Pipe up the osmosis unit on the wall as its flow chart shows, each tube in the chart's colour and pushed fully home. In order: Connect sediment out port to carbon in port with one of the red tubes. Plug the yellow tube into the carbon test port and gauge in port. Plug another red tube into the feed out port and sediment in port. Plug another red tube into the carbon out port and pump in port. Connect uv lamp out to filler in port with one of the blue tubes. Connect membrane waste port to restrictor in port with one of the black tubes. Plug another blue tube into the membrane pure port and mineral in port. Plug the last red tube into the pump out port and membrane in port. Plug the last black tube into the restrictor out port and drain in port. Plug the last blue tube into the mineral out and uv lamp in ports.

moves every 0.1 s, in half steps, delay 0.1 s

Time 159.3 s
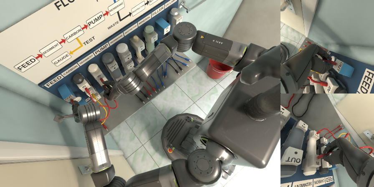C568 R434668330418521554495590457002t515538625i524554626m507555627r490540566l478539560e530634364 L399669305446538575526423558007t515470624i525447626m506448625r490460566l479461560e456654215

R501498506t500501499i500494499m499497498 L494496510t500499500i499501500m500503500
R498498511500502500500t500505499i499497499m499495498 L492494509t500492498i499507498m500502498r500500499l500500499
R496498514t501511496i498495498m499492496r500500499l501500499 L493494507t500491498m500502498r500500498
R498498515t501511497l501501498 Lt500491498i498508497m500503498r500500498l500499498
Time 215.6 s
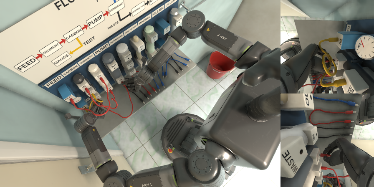C568 R451708349407536508536593503005t513535624i523554626m505557626r490543556l478542551e542636382 L413708320517533593519407530005t514463624i523442626m506442626r490457556l478458551e457666221

hold
hold
R495498508t507539480i495478489m500478487r499500501 L497496512t507462479i496521490m499520489l500500501
R497498505t509545472i494474486m500474484l500500501 L499496509t508456472i495525487m498524486r500500501
R501498503t506535482i496482491m500481488r500499502l501499502 L501496506t506466482i495517492m500517490r500501502
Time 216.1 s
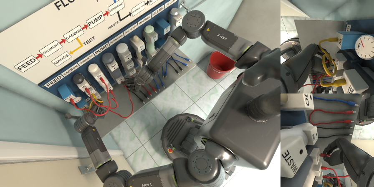C568 R451708349407536508536593503004t514536624i524553626m505557626r490543556l478542551e543636382 L413708320517533593519407530003t513461623i527445625m505442626r490457556l478458551e457666221

R503496499500502500500t503512495i498498497m500496495r500499504l501499503 L505498503t503490495i495502498m501504496r500502506l501503503
R503496492500518500500t501495500i501510499m501507498r500498508l501497505e485494483 L507498504506494494500t502508501i499492501m499496499r500502508l501502506
R503498483501538498500t501492501i501510500m501507499l501498506e466498460 L508500503510484485500t502510501i500490501m498496499l500501504
R504498474501562498500t501491501i500510500m501507500l500499504 L514502497516470467500t503511502i500489502m499496500r500501504l500500502
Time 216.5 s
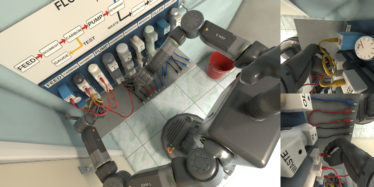C568 R451708348408536518536593499014t515533624i524561625m506562625r490540564l479539557e540635379 L413708321514530594514405528012t514466623i525439625m506437625r490459564l478461557e458667219

R504496467503576499500t501498501i500498500m501499500r500500502l500500503e443538425 L515500491519460455500t502509501i499494500l500500502
R503498469504574505500t500501500i500495500m500496500e454564431 L519502488522452443500t501507501i499499500
R503498476504560505500t500501500i500496500r500500501e466572441 L518500490524450435500
R503498488504536505500i499495500m500496500e483554463 L519500493522452434500i500502500l501500501
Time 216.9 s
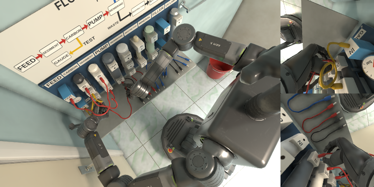C568 R452709344425534557531594485015t515531624i524560625m506561625r490540566l479539559e531645367 L415709319493516598474404514025t515474625i524434625m506435625r490460566l478461558e461670214

R502496497i500495500m500496500e493532481 L517496496520458437500t500497500i500503500m500503500l501500501
Ri500495500m500496500e500524496 L515498498515470450500t500493500i500505500m500505500
Ri500495500m500496500 L511496497510480466500i500505500
R502498501i500495500m500495500e503518499 L506496499504490482500t500494500i500505500m500505500
